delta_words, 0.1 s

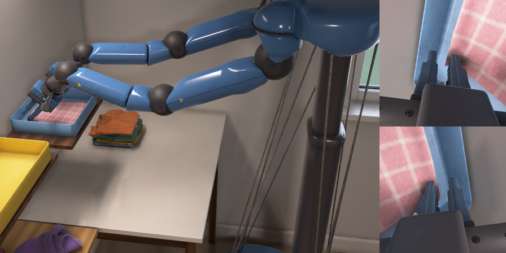R -509 877 1688, -68 73 4, -71 -68 17, 17. L -531 877 1558, -66 73 16, 73 68 -6, 18. Base. Camera 1232, 0 51 86, 100 0 0

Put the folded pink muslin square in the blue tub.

R left 1 up 13 tipleft 2 open 4 L up 13 tipaway 1 tipleft 2 open 4 B500500500
